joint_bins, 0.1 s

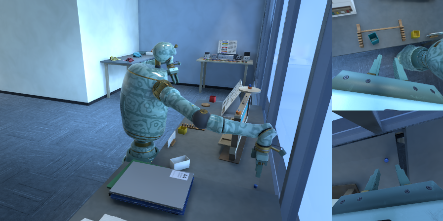R joints 66 72 -54 52 112 -102 43, 454 -667 96, -1 0 -100, -56 -83 1, 43. L joints 115 102 -78 136 147 -100 11, 346 336 309, 25 -39 -89, -83 -55 1, 32. Torso joints 238. Base. Camera -220 -1433 744, 25 90 -35, 97 -26 2

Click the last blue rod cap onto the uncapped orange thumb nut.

126 126 128 125 126 132 126 100 128 128 128 128 128 128 128 74 128 128 128 128
